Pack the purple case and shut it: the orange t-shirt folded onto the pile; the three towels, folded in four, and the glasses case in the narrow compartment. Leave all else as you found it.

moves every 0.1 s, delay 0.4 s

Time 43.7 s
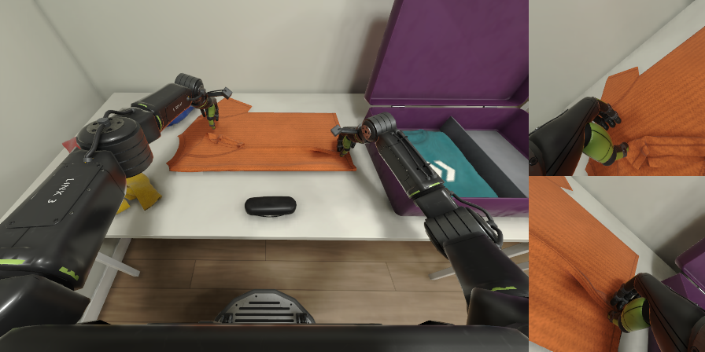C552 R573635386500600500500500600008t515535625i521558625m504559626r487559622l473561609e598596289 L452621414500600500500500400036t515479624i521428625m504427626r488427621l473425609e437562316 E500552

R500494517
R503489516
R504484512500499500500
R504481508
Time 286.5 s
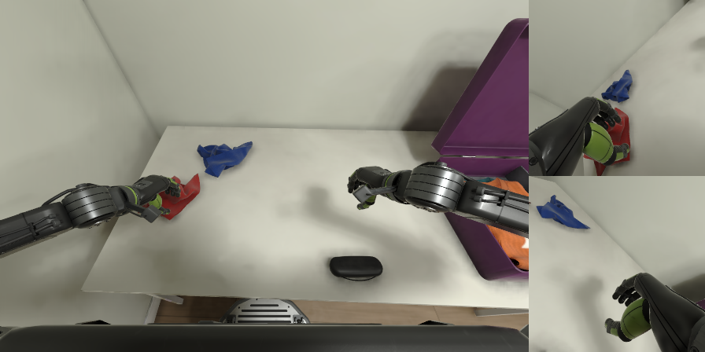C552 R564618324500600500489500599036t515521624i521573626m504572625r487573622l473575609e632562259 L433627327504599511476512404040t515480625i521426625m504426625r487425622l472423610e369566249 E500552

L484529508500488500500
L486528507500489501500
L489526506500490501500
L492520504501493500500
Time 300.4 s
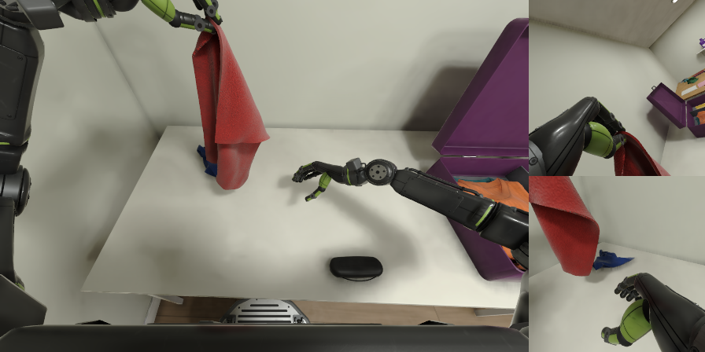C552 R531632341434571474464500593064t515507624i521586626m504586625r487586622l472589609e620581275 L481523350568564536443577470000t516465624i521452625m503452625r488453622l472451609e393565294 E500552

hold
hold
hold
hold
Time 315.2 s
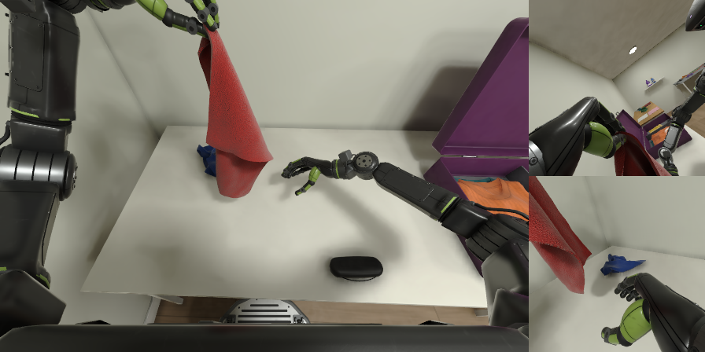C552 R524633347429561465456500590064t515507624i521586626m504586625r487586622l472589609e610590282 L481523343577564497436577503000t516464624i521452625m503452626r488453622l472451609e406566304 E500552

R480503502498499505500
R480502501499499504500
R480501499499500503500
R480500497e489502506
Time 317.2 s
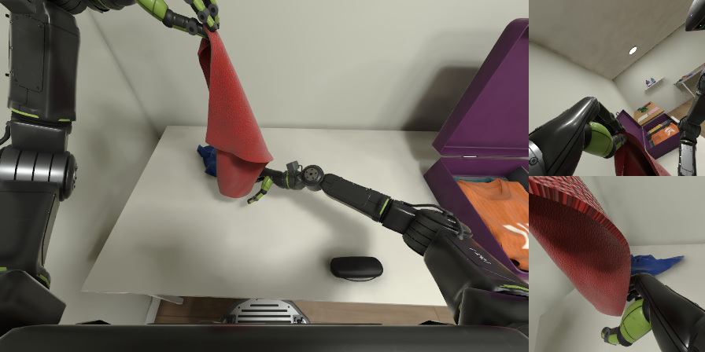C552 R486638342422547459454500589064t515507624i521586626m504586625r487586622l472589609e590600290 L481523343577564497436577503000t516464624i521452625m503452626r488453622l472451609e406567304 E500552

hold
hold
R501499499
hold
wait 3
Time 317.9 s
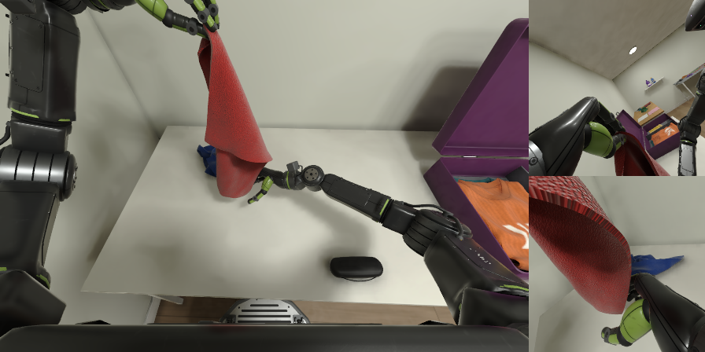C552 R486638342422547459454500589064t515507624i521586626m504586625r487586622l472589609e590600290 L481523343577564497436577503000t516464624i521452625m503452626r488453622l472451609e406567304 E500552

hold
hold
hold
hold
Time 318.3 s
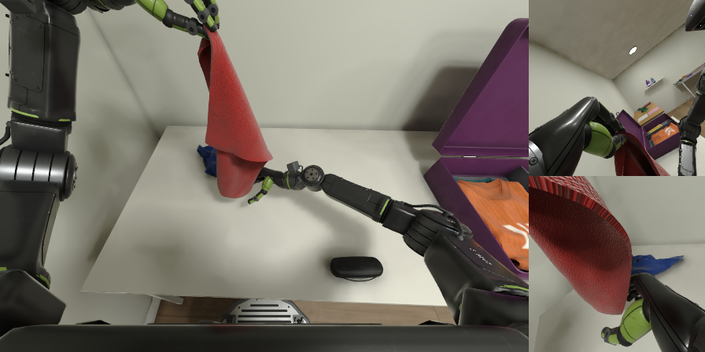C552 R486638342422547459454500589064t515507624i521586626m504586625r487586622l472589609e590600290 L481523343577564497436577503000t516464624i521452625m503452626r488453622l472451609e406567304 E500552

hold
Rt500502500i500499500m500499500r500499500l500499500
R500498499t500506500i500496500m500495500r500495500l500495500
hold
Rt500505500i500495500m500495500r500495500l500495500
R501498499t500505500i500495500m500495500r500495500l500495500
Ri500495500m500495500r500495500l500495500
Rt500504500i500495500m500495500r500495500l500495500
Rt500504500i500495500m500495500r500495500l500495500
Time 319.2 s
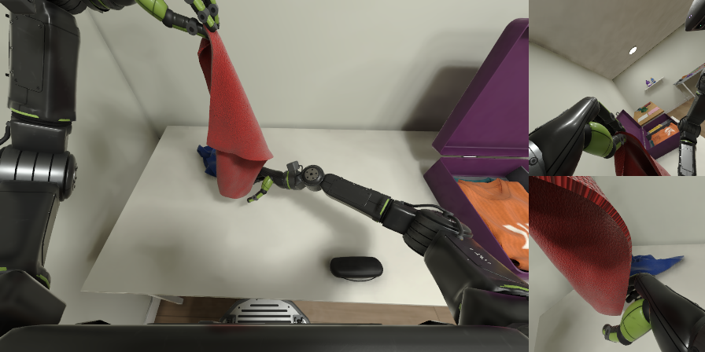C552 R486638342422547459454500589055t515512624i521583626m504582625r487582622l472584609e590600290 L481523343577564497436577503000t516464624i521452625m503452626r488453622l472451609e406567304 E500552

Rt500504500i500495500m500495500r500494500l500495500
Rt500504500i500494500m500495500r500494500l500495500
Rt500504500i500494500m500495500r500494500l500495500
Rt500504500i500494500m500495500r500494500l500495500
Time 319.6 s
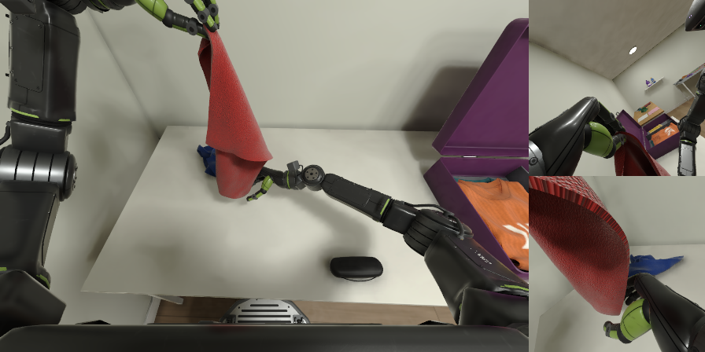C552 R486638342422547459454500589044t515517624i521576626m504576625r487576622l472578609e590600290 L481523343577564497436577503000t516464624i521452625m503452626r488453622l472451609e406567304 E500552

Rt500504500i500494500m500495500r500494500l500495500
Rt500504500i500494500m500495500r500494500l501495500
Rt500504500i500494500m500495500r500494500l501494500
Rt500504500i500494500m500495500r500494500l500495500
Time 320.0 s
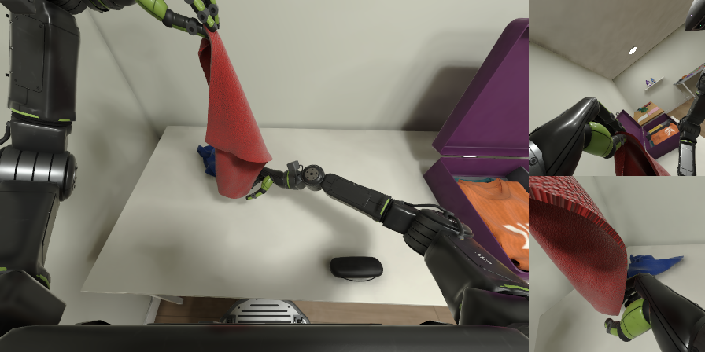C552 R487638342422547459454500589032t515522624i521569626m504569625r487568622l472571609e590600290 L481523343577564497436577503000t516464624i521452625m503452626r488453622l472451609e406567304 E500552

Rt500504500i500494500m500495500r500494500l500495500
Rt500504500i500494500m500495500r500494500l500495500
Rt500505500i500494500m500495500r500494499l500495500
Rt499505500i500493500m500495500r500495499l500495500
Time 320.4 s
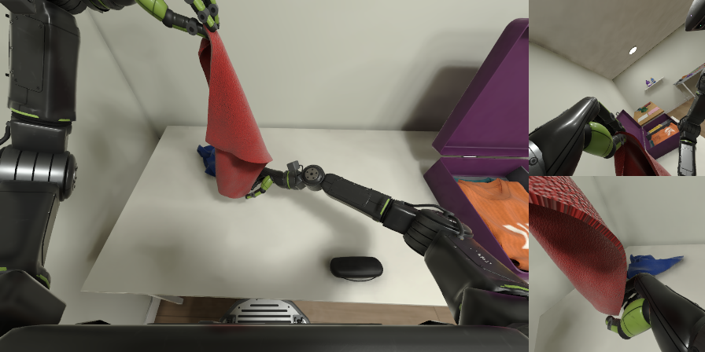C552 R486638342422547459454500589021t515526624i521562626m504563625r487561622l473564609e590600290 L481523343577564497436577503000t516464624i521452625m503452626r488453622l472451609e406567304 E500552

Rt499505500i500493499m500495500r500494500l500495500
Rt500505500i500493498m500495500l500494500
Rt500505500m500495500r500496500l500494500
Rt500506500m500495500l500495500
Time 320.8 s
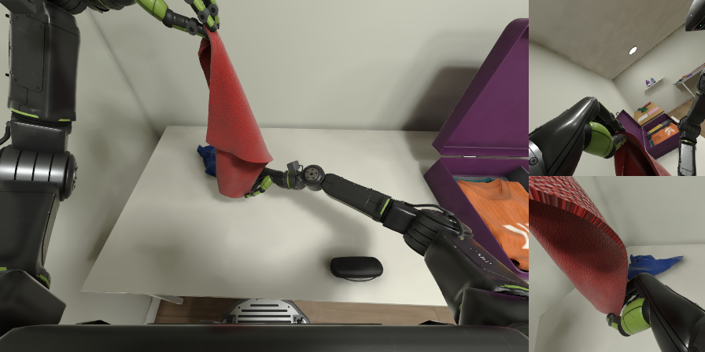C552 R486638342422547459454500589009t516531624i521555626m504557625r487553622l472558609e590600290 L481523343577564497436577503000t516464624i521452625m503452626r488453622l472451609e406567304 E500552

Rt500507500m500495500
Rt501510497i499495498m500498498
Rt503526490i498486494m500493496
Rt505538481i497478490m501489494
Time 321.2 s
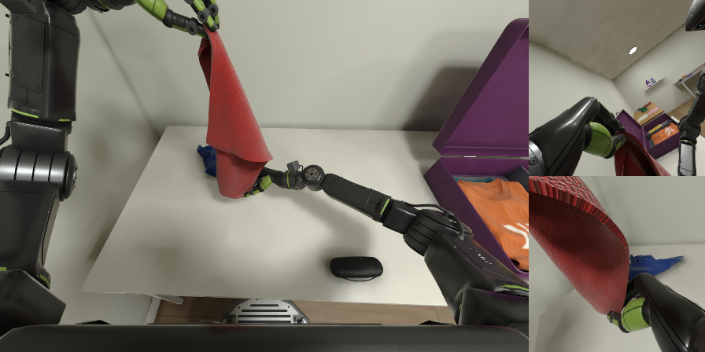C552 R486638342422547459454500589001t515534625i521550626m504551626r487548622l472552610e590600290 L481523343577564497436577503000t516464624i521452625m503452626r488453622l472451609e406567304 E500552

Rt506542477i498476488m501487493
Ri499476488
hold
Rt506540478
hold
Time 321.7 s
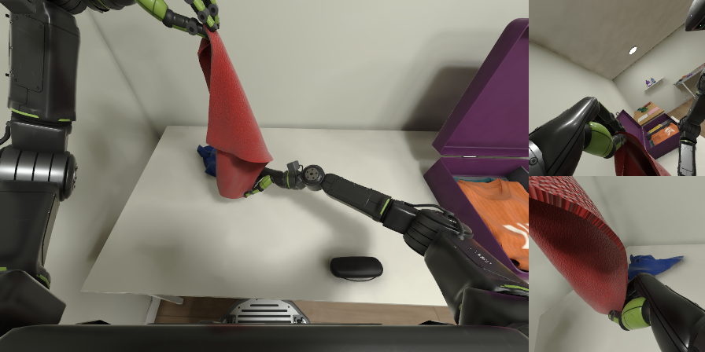C552 R486638342422547459454500589000t513537625i520551626m503549626r487547622l472549609e590600290 L481523343577564497436577503000t516464624i521452625m503452626r488453622l472451609e406567304 E500552

hold
R506496500502499499500 L499504499500499501500
R514492501503498497500 L497511499500498502500
R522488502505497496500 L495518500500496502500
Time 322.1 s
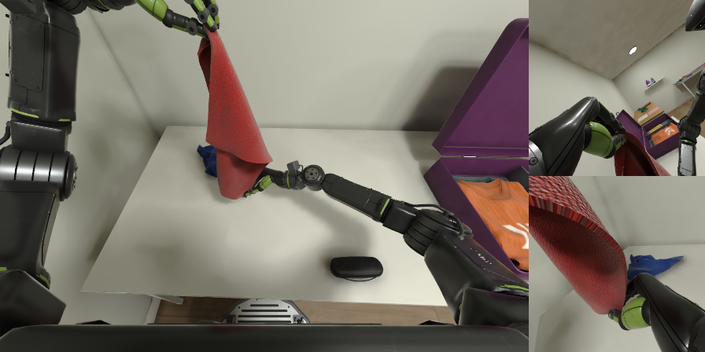C552 R486638342422547459454500589000t515538625i521550626m507550626r487547622l472549609e590600290 L481523343577564497436577503000t516464624i521452625m503452626r488453622l472451609e406567304 E500552

R527486502506497495500e519483501 L494523501500495502500
R530484503507496494500 L494525500500495503500
R533483503507496494500 L493527500500495503500
R534483502507496494500 L493527501500495503500
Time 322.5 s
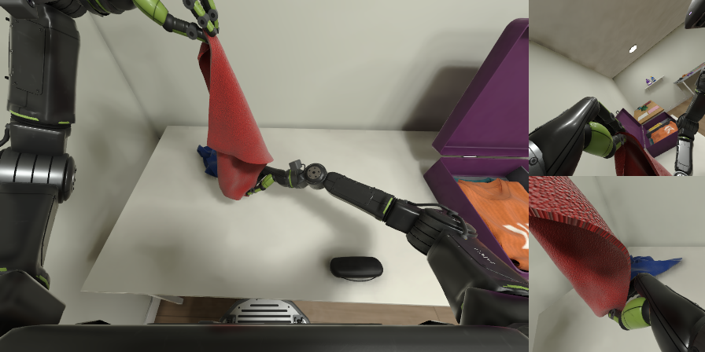C552 R488637343423548459453499588000t515538625i521550626m507550626r487547622l472549609e592599290 L480525343576565497435576502000t516464624i521452625m503452626r488453622l472451609e405568303 E500552

R535483502507496494500 L493526501500495503500e488510486
R535482501507496494500 L494525500500495504500
R534483500507497495500 L494524500499494504500
R534483501507497496500 L494523500499494504500
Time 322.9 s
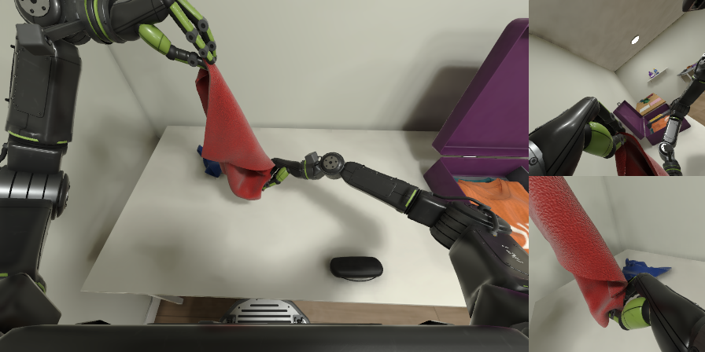C552 R500631344429558460449495586000t515538625i521550626m507550626r487547622l472549609e601591290 L477535344574568502432574497000t516464624i521452625m503452626r488453622l472451609e400574297 E500552

R534484501507497496500e516485491 L494522500500494504500
R534484500507497495500 L494521500500495504500
R535483500507497495500 L494521501499495503500
R534483500506497496500 L495521500499494503500
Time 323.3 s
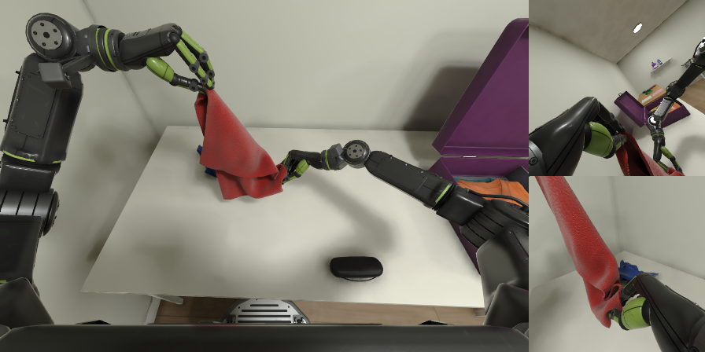C552 R517624346437569464443491582000t515538625i521550626m507550626r487547622l472549609e610585286 L474548345569572509429570491000t516464624i521452625m503452626r488453622l472451609e395578291 E500552

R533483500506497496500 L494522500500494504500
R533482500507498495500 L494522500500494504500
R533482499507498495500 L494522501499494504500
R533482499507498496500 L495522500498494504500
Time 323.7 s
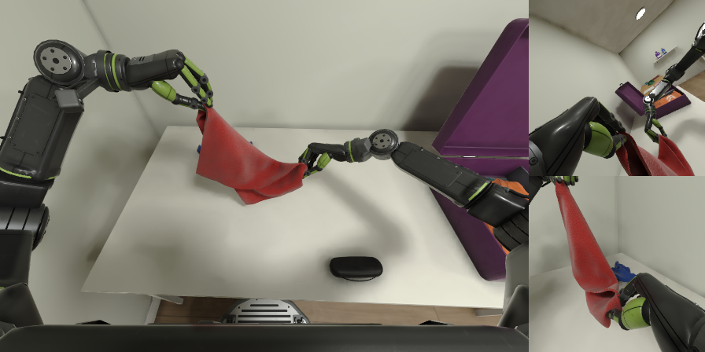C552 R532618347444577470439486578000t515538625i521550626m507550626r487547622l472549609e617579281 L471558346565575513427566484000t516464624i521452625m503452626r488453622l472451609e391581286 E500552

R533482500507498496500 L495524500498494506500
R533482499506498496500 L495524501498494506500
R533480499506498496500 L495524501497493506500e493497492
R532480499507498496500e508487490 L495524501497493506500
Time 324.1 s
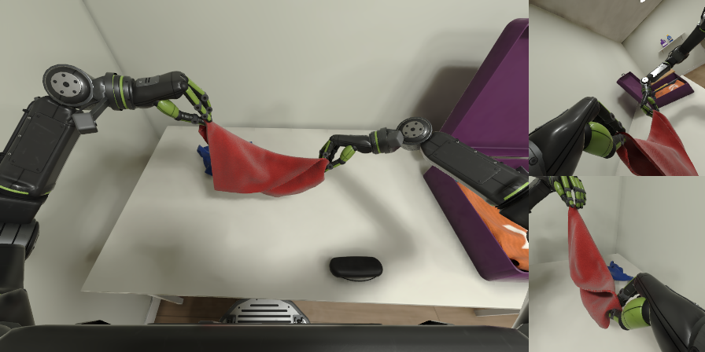C552 R546611347450583476436483575000t515538625i521550626m507550626r487547622l472549609e622574276 L468568347559579518425562477000t516464624i521452625m503452626r488453622l472451609e388584280 E500552

R532481499507498496500e507487491 L495524501498493507500
R530482499506498497500 L496523500498494506500
R526484499505498497500 L496520500498495505500
R520486499504499497500 L496517501498496504500
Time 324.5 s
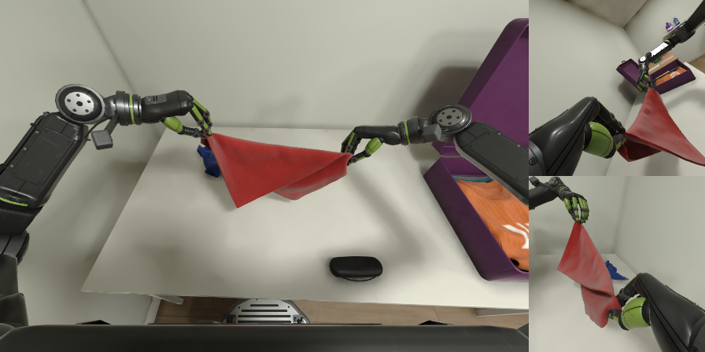C552 R561604348455588483432480571000t515538625i521550626m507550626r487547622l472549609e626569270 L466579348551584520423554467000t516464624i521452625m503452625r488453622l472451609e385584276 E500552

R514489499503499498500 L497512500499497503500
R507494499502499499500 L498505499500498502500
R502497499
hold
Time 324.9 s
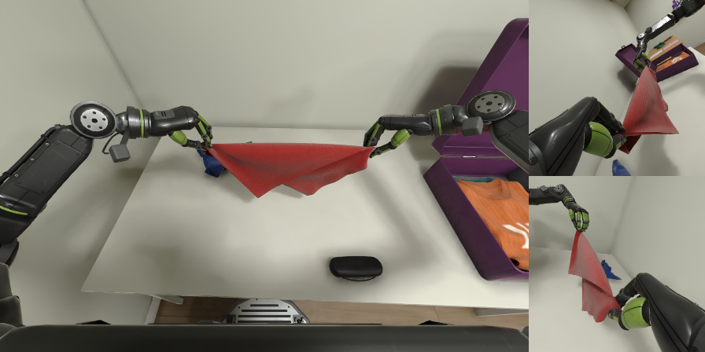C552 R572597348460591489430477567000t515538625i521550626m507550626r487547622l472549609e629564266 L464588348542588521422547459000t516464624i521452625m503452625r488453622l472451609e383583273 E500552

hold
hold
hold
hold
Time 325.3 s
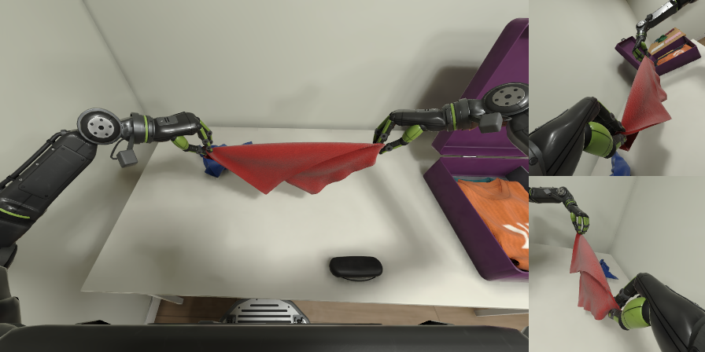C552 R578594348462592493428476565000t515538625i521550626m507550626r487547622l472549609e630563265 L463593349538590522422544456000t516464624i521452625m503452626r488453622l472451609e383583272 E500552

hold
hold
hold
hold
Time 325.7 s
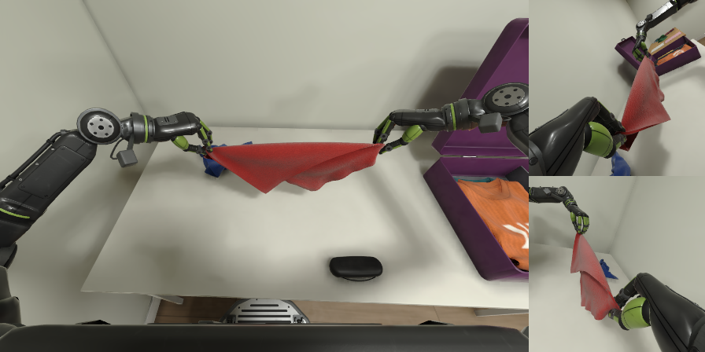C552 R578594348462592493428476566000t515538625i521550626m507550626r487547622l472549609e630563265 L463593349538590522422544456000t516464624i521452625m503452626r488453622l472451609e383583272 E500552

hold
hold
hold
hold
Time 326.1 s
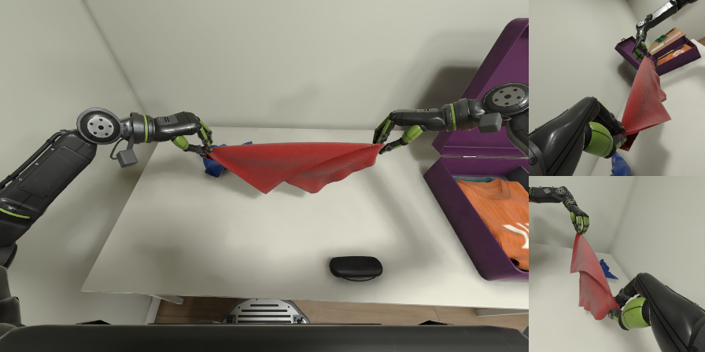C552 R578594348462592493428476566000t515538625i521550626m507550626r487547622l472549609e630563265 L463593349538590522422544456000t516464624i521452625m503452626r488453622l472451609e383583272 E500552

hold
hold
hold
hold
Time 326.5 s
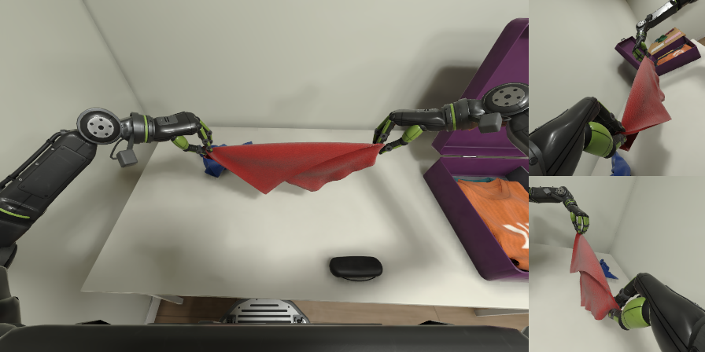C552 R578594348462592493428476566000t515538625i521550626m507550626r487547622l472549609e630563265 L463593349538590522422544456000t516464624i521452625m503452626r488453622l472451609e383583272 E500552

hold
hold
hold
hold
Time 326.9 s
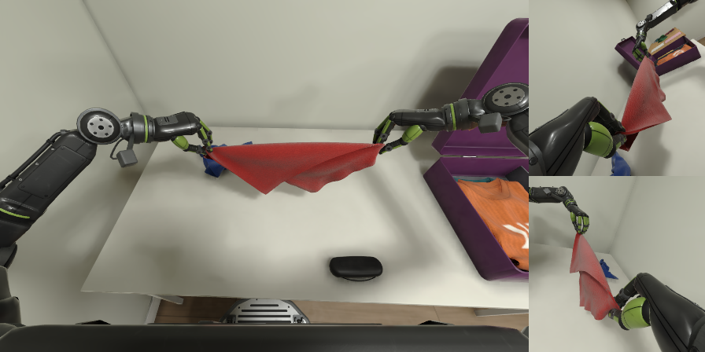C552 R578594348462592493428476566000t515538625i521550626m507550626r487547622l472549609e630563265 L463593349538590522422544456000t516464624i521452625m503452626r488453622l472451609e383583272 E500552

hold
hold
hold
hold
R501505495 L500505495
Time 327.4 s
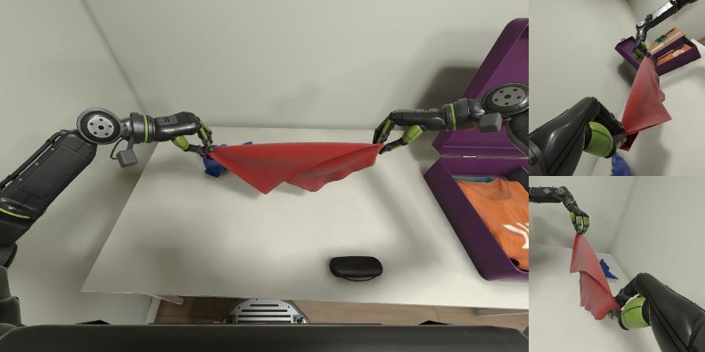C552 R578594348462592493428476566000t515538625i521550626m507550626r487547622l472549609e630563265 L463593349538590522422544456000t516464624i521452625m503452626r488453622l472451609e383583272 E500552

R501512490 L501512490500499501500
R502518485501501500500 L502519486499498502500
R504523483 L503523483499498502500
R505528481501501499500 L504528480499498502500
R505530480501501499500 L505530479499498502500
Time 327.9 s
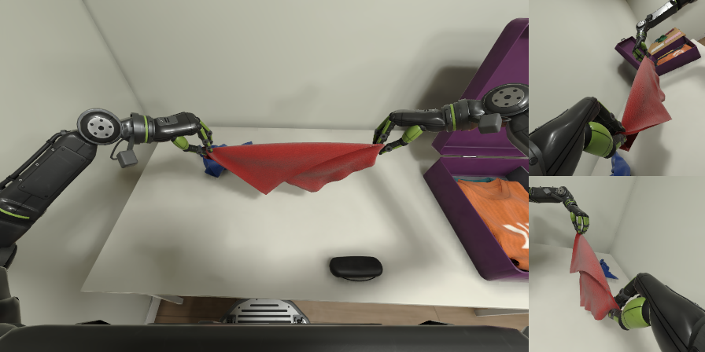C552 R578595348462592493428476566000t515538625i521550626m507550626r487547622l472549609e630563265 L463594348538590522422544456000t516464624i521452625m503452626r488453622l472451609e382584272 E500552

R506531479501502500500 L506531480499497502500
R507531480 L507531480499497502500
R507531480501501499500 L507531480499498502500
R508532481501501499500 L507531481498498502500
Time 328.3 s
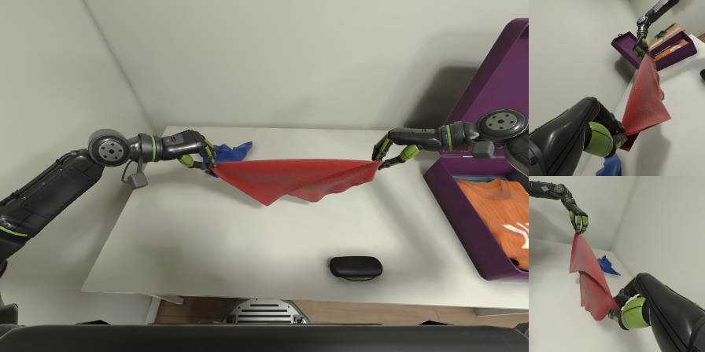C552 R579603342462592494429476566000t515538625i521550626m507550626r487547622l472549609e632563257 L465602343536591522422542454000t516464624i521452625m503452626r488453622l472451609e380585266 E500552

R507532485501502499500 L507532485498498503500
R506532491501502499500 L506532491498498503500
R503530505501501499500 L504531505
R501525520501501499500e493522520 L501526519
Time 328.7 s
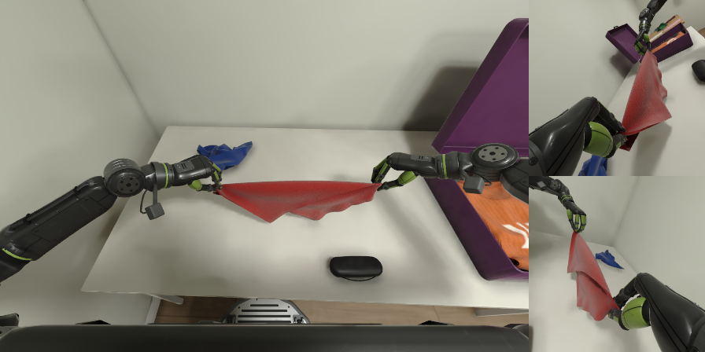C552 R582619333464593496431476568000t515538625i521550626m507550626r487547622l472549609e634562250 L468618334532592521422538450000t516464624i521452625m503452626r488453622l472451609e380588260 E500552

R500515530501502499500e491521524 L500517529500500501500
R499506534502502498500e491516524 L499508535499500502500
R499502536502502498500 L499502538499500502500
R500501538502502498500 L499501539
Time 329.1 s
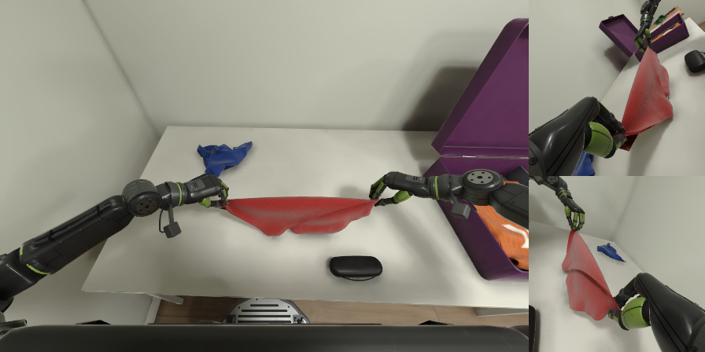C552 R585633331465594498432476569000t515538625i521550626m507550626r487547622l472549609e634565250 L471632331529594519423535447000t516464624i521452625m503452626r488453622l472451609e383594259 E500552

R500502537502503498500 L500502537500500501500
R500504535502502498500 L500505535499500502500
R499508532502502498500 L500510532
R499513531 L499514530500499501500
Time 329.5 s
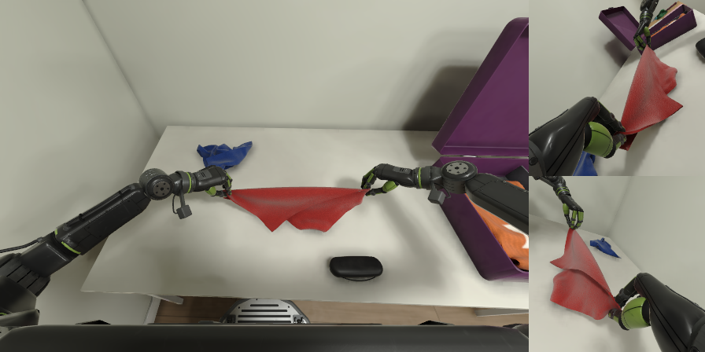C552 R585638344466594501433476570000t515538625i521550626m507550626r487547622l472549609e629572260 L471637345527595518422532446000t516464624i521452625m503452625r488453622l472451609e390598268 E500552

R499518529501501499500 L499520529500499502500
R500521528501501499500 L499524528500500502500
R500523525 L500526524
R499522520501501499500 L500524520500500501500
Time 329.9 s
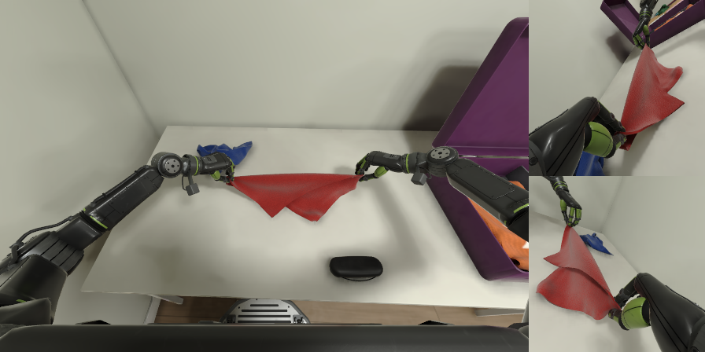C552 R585641360469595504435476572000t515538625i521550626m507550626r487547622l472549609e622579272 L471640361525595517421530446000t516464624i521452625m503452625r488453622l472451609e398600278 E500552

R499518515 L499520515
R500513509501501499500 L499514509
R499505504 L499507504
R499501500
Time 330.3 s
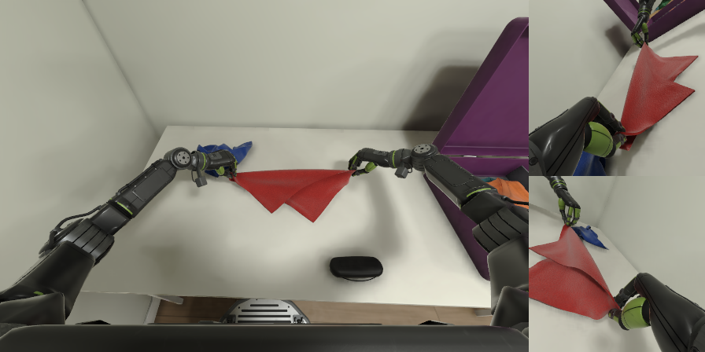C552 R585649371469595505435476572000t515538625i521550626m507550626r487547622l472549609e610585285 L471648372524596516421528446000t516464624i521452625m503452625r488453622l472451609e409602286 E500552

R500498498501500499500
hold
hold
hold
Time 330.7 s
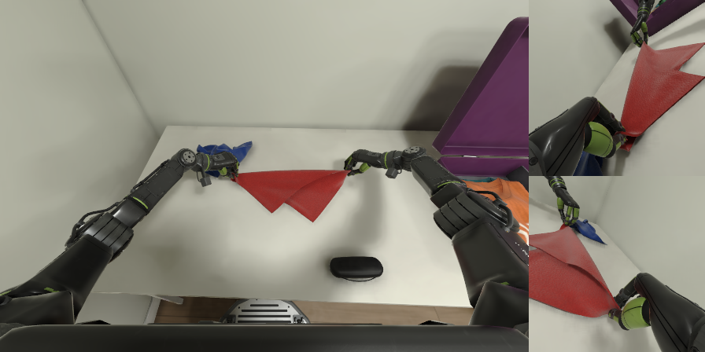C552 R585657377470595506436476573000t515538625i521550626m507550626r487547622l472549609e600588293 L471657378523596515421528446000t516464624i521452625m503452625r488453622l472451609e416603289 E500552

hold
R498498498
R498497497
hold
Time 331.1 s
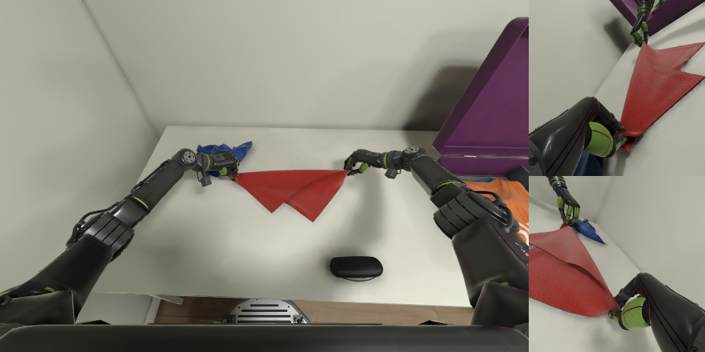C552 R585657377471595506436476572000t515538625i521550626m507550626r487547622l472549609e600588293 L471657378523596516421528446000t516464624i521452625m503452625r488453622l472451609e416603290 E500552

hold
hold
hold
hold
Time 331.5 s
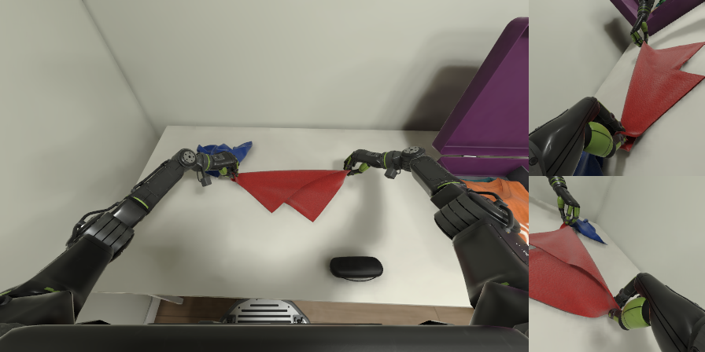C552 R585657377471595506436476572000t515538625i521550626m507550626r487547622l472549609e601588292 L471657378523596516421528446000t516464624i521452625m503452625r488453622l472451609e416603289 E500552

Lt503466483i497521489m502511494
Lt502476490i499511495m501502497r499493501l498493502
Lt499499499i500490501m500486500r498480502l497483502
Lt498517501i499475501m500476500r499472501l499478501
Lt498521501i498476500m501480500r501481500l502479499
Li497479498m501484499r501492498
Lt500507500i499492499m500493499r501497498l502493499
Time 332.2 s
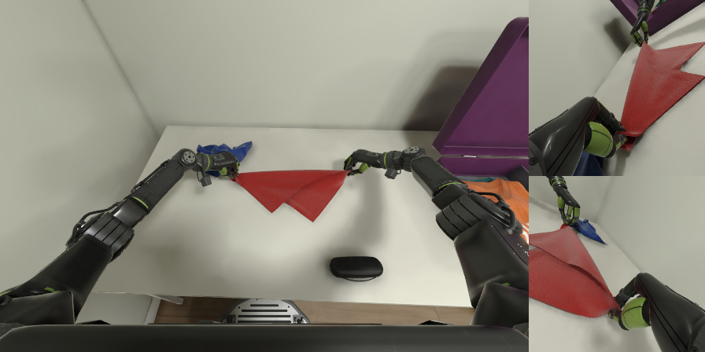C552 R585657377471595506436476573000t515538625i521550626m507550626r487547622l472549609e601588292 L471657378523596516421528446000t517464624i522452625m504451626r488451622l472450609e416603290 E500552

Lt500501500i499498500m500497500
Lt500499500
hold
hold
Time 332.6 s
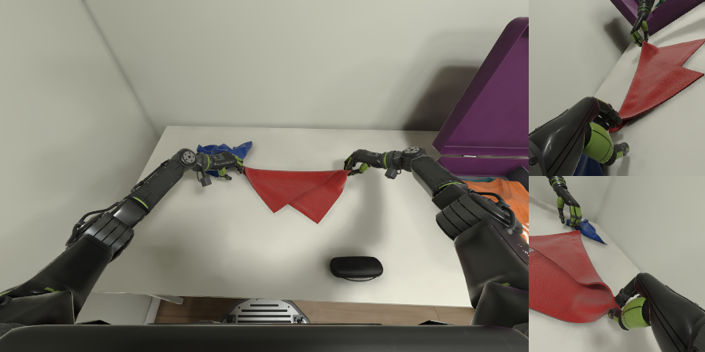C552 R585657377471595506436476573000t515538625i521550626m507550626r487547622l472549609e601588292 L471657378523596516421528446040t515481624i521426625m504427625r487427623l472425610e416603290 E500552

L499498498
L498498498
L498498498
L498498498
L498498498
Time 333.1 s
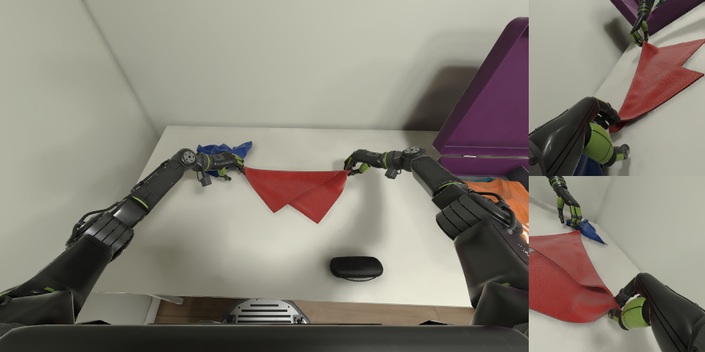C552 R585657377471595506436476573000t515538625i521550626m507550626r487547622l472549609e601588292 L471657378523596516421528446043t515482624i520424625m504424625r488424621l473422609e416603290 E500552

hold
hold
hold
hold
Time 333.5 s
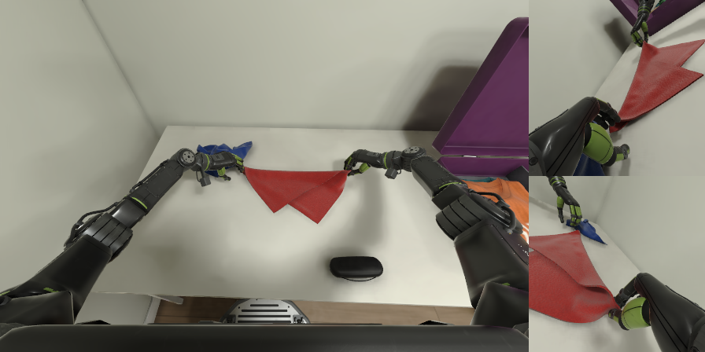C552 R585657377471595506436476573000t515538625i521550626m507550626r487547622l472549609e601588292 L471656378523596516421528446043t515482624i520424625m504424625r488424621l473422609e416603289 E500552

L499498498
hold
L499498499
hold
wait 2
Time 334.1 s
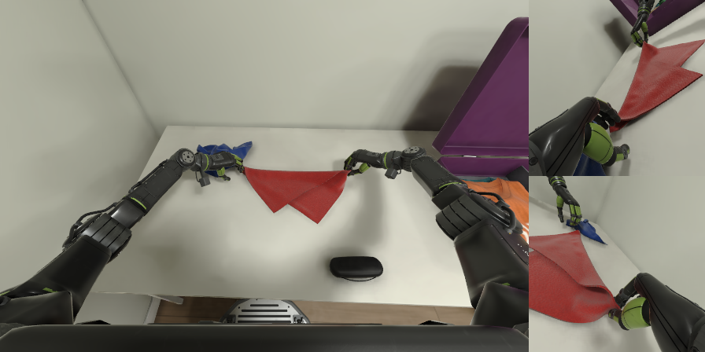C552 R585657377471595506436476573000t515538625i521550626m507550626r487547622l472549609e601588292 L470656377523596516421528446043t515482624i520424625m504424625r488424621l473422609e415603289 E500552

L495492496499498501500
L489484493498496502500
L486479490497495503500e478488495
L488479487497493504500e476486494
L495484485497490504500e481491493
L504491483497487503500
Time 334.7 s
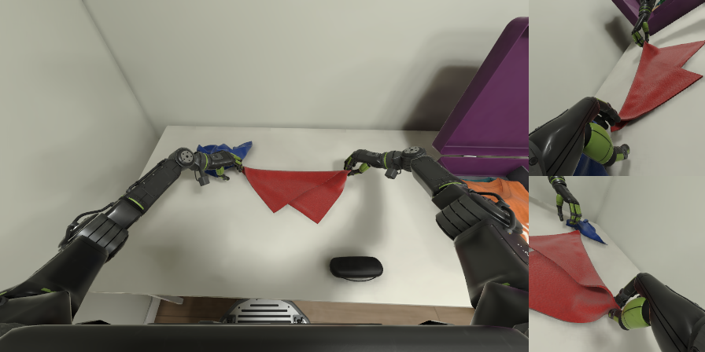C552 R585657377471595506436476573000t515538625i521550626m507550626r487547622l472549609e601588292 L469654377521596515421526444043t515482624i520424625m504424625r488424621l473422609e414603288 E500552

L513495482497486502500
L519495482497486502500
L524496481497486502500
L528496482498485502500
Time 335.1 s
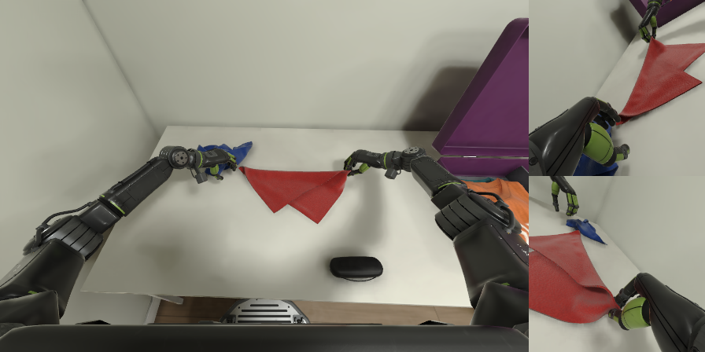C552 R585657377471595506436476572000t515538625i521550626m507550626r487547622l472549609e601588292 L465648372515598514426521436043t515482624i520424625m504424625r488424621l473422609e404598285 E500552

L529497482498485502500
L529497482498486502500
L529498482498486502500
L527499482498485501500
